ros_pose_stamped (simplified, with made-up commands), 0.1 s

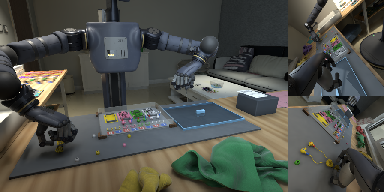R 591 -262 20, 13 0 -99, 2 100 0, 14, tips 17 26 106, 17 68 108, 7 44 74, -10 40 66, -22 39 60. L 441 238 105, 0 0 -100, -2 100 0, 11, tips 17 -28 107, 17 -65 108, 7 -44 74, -10 -40 66, -21 -39 59. Base. Camera 1110 -147 324, -91 28 -30, 29 96 -2
right_pose: {position: {x: 0.5906, y: -0.2622, z: 0.0203}, orientation: {x: 0.010, y: 0.998, z: -0.001, w: 0.067}}
right_gripper: {position: 0.0144}
right_thumb: {thumb_x: 0.0169, thumb_y: 0.0263, thumb_z: 0.1062}
right_index: {index_x: 0.0172, index_y: 0.0677, index_z: 0.1076}
right_middle: {middle_x: 0.0066, middle_y: 0.0437, middle_z: 0.0742}
right_ring: {ring_x: -0.0103, ring_y: 0.0398, ring_z: 0.0662}
right_little: {little_x: -0.0215, little_y: 0.0388, little_z: 0.0598}
left_pose: {position: {x: 0.4409, y: 0.2384, z: 0.1046}, orientation: {x: 0.009, y: -1.000, z: 0.001, w: 0.002}}
left_gripper: {position: 0.0109}
left_thumb: {thumb_x: 0.0174, thumb_y: -0.0284, thumb_z: 0.1067}
left_index: {index_x: 0.0175, index_y: -0.0650, index_z: 0.1076}
left_middle: {middle_x: 0.0065, middle_y: -0.0437, middle_z: 0.0737}
left_ring: {ring_x: -0.0100, ring_y: -0.0398, ring_z: 0.0662}
left_little: {little_x: -0.0214, little_y: -0.0387, little_z: 0.0594}
base: {forward: 0.0000, left: 0.0000, turn_left: 0.000}

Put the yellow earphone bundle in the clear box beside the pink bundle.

right_pose: {position: {x: 0.5903, y: -0.2613, z: 0.0052}, orientation: {x: 0.009, y: 0.998, z: -0.001, w: 0.068}}
right_gripper: {position: 0.0143}
right_thumb: {thumb_x: 0.0168, thumb_y: 0.0262, thumb_z: 0.1062}
right_index: {index_x: 0.0166, index_y: 0.0676, index_z: 0.1074}
right_middle: {middle_x: 0.0066, middle_y: 0.0435, middle_z: 0.0735}
right_ring: {ring_x: -0.0103, ring_y: 0.0398, ring_z: 0.0658}
right_little: {little_x: -0.0212, little_y: 0.0388, little_z: 0.0599}
left_pose: {position: {x: 0.4405, y: 0.2385, z: 0.1049}, orientation: {x: 0.009, y: -1.000, z: 0.001, w: 0.002}}
left_gripper: {position: 0.0107}
left_thumb: {thumb_x: 0.0174, thumb_y: -0.0282, thumb_z: 0.1068}
left_index: {index_x: 0.0175, index_y: -0.0647, index_z: 0.1075}
left_middle: {middle_x: 0.0065, middle_y: -0.0438, middle_z: 0.0735}
left_little: {little_x: -0.0210, little_y: -0.0387, little_z: 0.0587}
base: {forward: 0.0001, left: 0.0000, turn_left: 0.000}
